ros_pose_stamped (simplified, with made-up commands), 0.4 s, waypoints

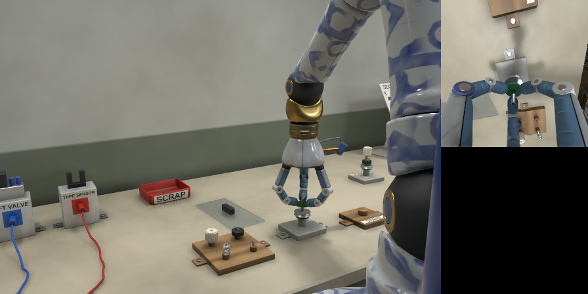R 441 -123 64, 0 0 -100, -75 66 0, 22, tips 0 -21 132, 16 9 132, -17 6 133. Base. Camera -187 387 379, 87 -44 -23, -45 -89 -3
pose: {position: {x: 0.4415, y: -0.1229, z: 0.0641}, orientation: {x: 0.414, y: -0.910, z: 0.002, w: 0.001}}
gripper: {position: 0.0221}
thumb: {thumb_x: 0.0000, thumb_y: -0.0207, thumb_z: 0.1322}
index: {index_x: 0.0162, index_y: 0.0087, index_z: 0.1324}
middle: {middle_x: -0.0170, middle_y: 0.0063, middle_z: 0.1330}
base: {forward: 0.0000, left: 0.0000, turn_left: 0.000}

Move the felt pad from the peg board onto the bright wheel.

pose: {position: {x: 0.4416, y: -0.1231, z: 0.0491}, orientation: {x: 0.412, y: -0.911, z: 0.004, w: 0.000}}
gripper: {position: 0.0214}
thumb: {thumb_x: 0.0000, thumb_y: -0.0216, thumb_z: 0.1323}
index: {index_x: 0.0172, index_y: 0.0087, index_z: 0.1325}
middle: {middle_x: -0.0180, middle_y: 0.0064, middle_z: 0.1330}
base: {forward: 0.0001, left: 0.0002, turn_left: 0.000}
